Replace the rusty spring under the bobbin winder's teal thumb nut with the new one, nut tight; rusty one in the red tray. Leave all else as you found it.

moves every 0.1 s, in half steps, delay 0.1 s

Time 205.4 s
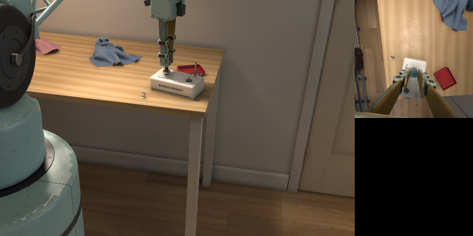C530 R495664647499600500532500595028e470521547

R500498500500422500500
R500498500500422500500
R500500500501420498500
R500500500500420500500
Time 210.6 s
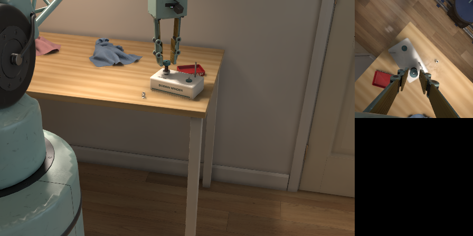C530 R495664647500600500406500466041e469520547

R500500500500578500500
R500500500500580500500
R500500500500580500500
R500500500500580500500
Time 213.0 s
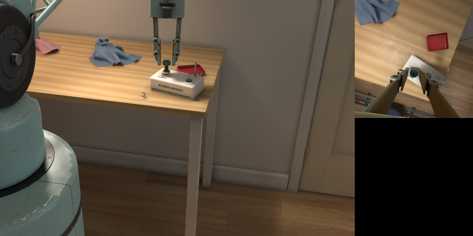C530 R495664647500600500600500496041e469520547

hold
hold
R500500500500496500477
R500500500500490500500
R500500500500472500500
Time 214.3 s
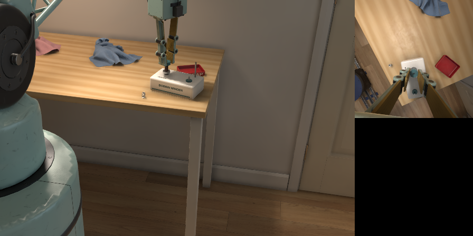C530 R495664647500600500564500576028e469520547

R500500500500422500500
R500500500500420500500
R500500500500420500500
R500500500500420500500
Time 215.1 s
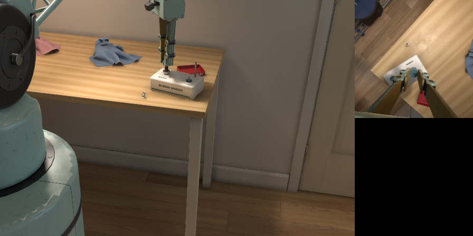C530 R495664647500600500452500588028e469520547

R500500500500422500500
R498500499500422500500
R500500500500420500500
R500500500500420500500
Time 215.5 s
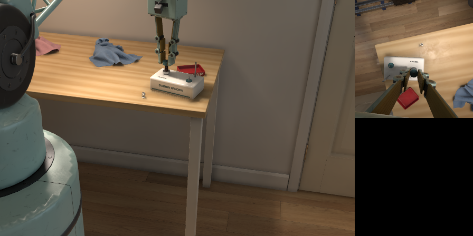C530 R495664647500600500411500546028e469520547

R500500500500422500500
R500500500500422500500
R500500500500420500500
R500500500500420500500
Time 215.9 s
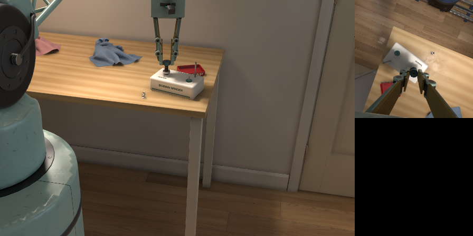C530 R495664647500600500401500488028e469520547

R500500500500420500500
R500500500500420500500
R500500500500422500500
R500500500500422500500
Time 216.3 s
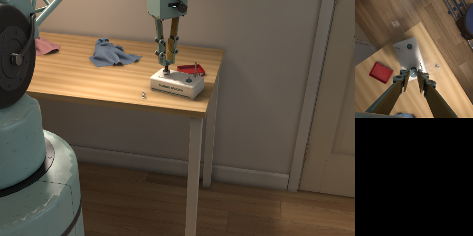C530 R495664647500600500425500433028e469520547

R500500500500420500500
R500500500500420500500
R500500500500422500500
R500500500500420500500
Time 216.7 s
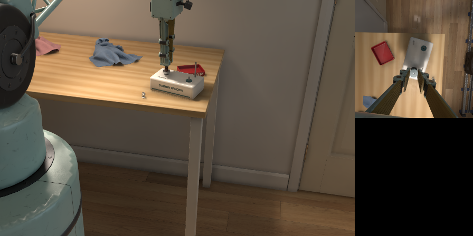C530 R495664647500600500476500403028e469520547

R500500500500420500500
R500500500500422500500
R500500500500422500500
R500500500500420500500
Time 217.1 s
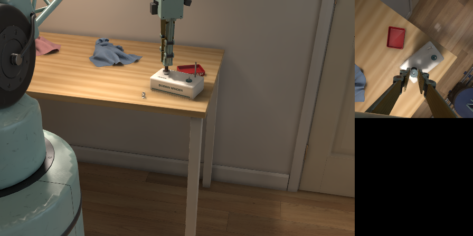C530 R495664647499600500535501406028e470520547

R500500500501420498500
R500500500500420497500
R500500500498430499500
R500500500498460499500
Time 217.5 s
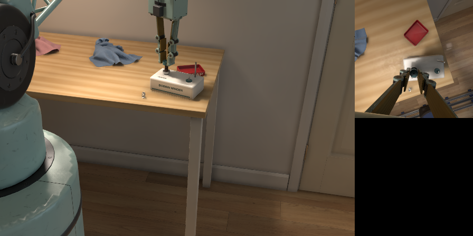C530 R495664646500600501582501443028e469520547

hold
hold
R500500500500504500513
R500500500499510502500
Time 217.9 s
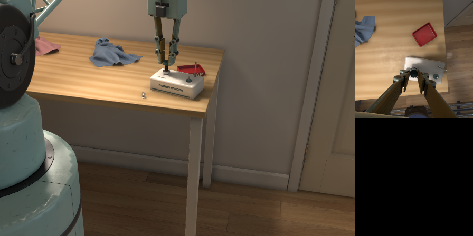C530 R495664646500600500591500458027e469520547

R500500500500528500500
R500502500500546500500
R497500500500562500500
R500500500500572500500
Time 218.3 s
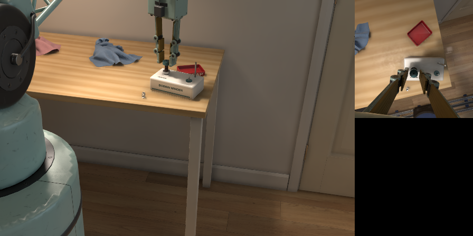C530 R495664646500600500581500441041e469520547

R500500500500576500500
R500500500500576500500
R500500500500578500500
R500500500500578500500
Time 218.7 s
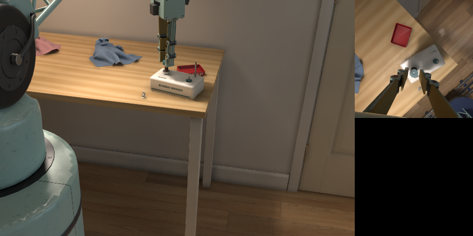C530 R495664647500600500537500407041e469520547

R500500500500576500500
R500500500499576502500
R500500500499576502500
R500500500500576500500
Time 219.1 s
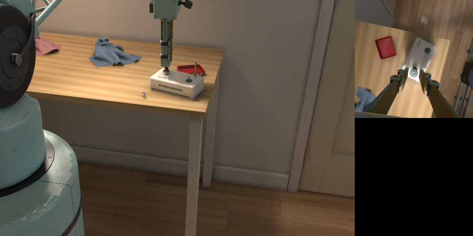C530 R494664646500600500480500402041e469520547

R500500500500576500500
R500500500500576500500
R500500500500576500500
R500500500500576500500
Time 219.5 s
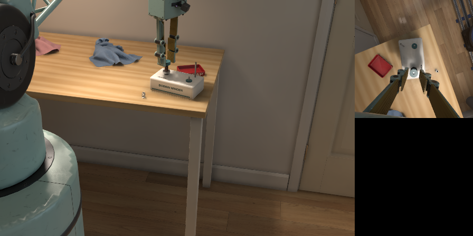C530 R495664647500600500429500429041e469520547

R500500500500578500500
R500500500500578500500
R500500500500576500500
R500500500500570500500
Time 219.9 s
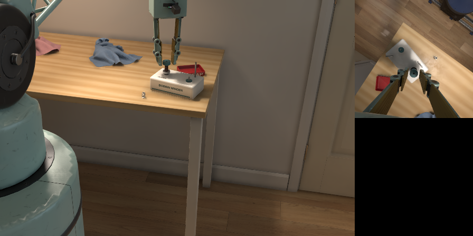C530 R495664647500600500402500480041e469520547

R500500500500544500500
R500500500499516502500
hold
hold
